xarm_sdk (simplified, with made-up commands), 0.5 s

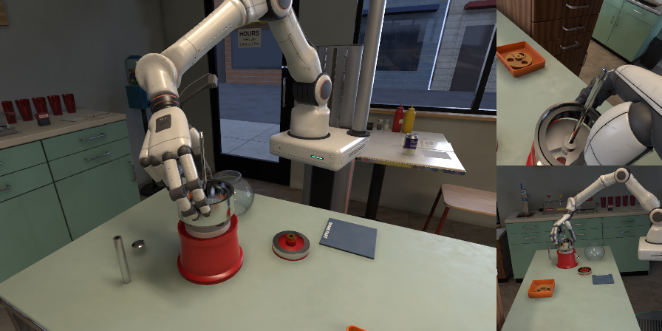R 695 97 179, -21 26 -94, 76 65 1, 117, tips 21 -6 178, 34 132 178, 9 132 178, -15 61 79, -31 60 72. Base. Camera 1019 505 450, -70 -61 -38, -65 76 -1
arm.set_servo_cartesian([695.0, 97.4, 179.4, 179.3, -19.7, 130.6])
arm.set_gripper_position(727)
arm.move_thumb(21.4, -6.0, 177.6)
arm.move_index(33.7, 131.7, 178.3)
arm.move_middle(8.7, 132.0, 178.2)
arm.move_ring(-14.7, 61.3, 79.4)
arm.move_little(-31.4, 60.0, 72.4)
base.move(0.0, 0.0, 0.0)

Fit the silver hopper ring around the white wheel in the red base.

arm.set_servo_cartesian([695.7, 97.8, 158.1, 179.3, -19.6, 130.6])
arm.set_gripper_position(633)
arm.move_thumb(21.6, 16.1, 180.6)
arm.move_index(32.9, 117.0, 179.2)
arm.move_middle(8.8, 120.7, 178.1)
arm.move_ring(-15.1, 61.9, 79.0)
arm.move_little(-30.7, 59.9, 72.4)
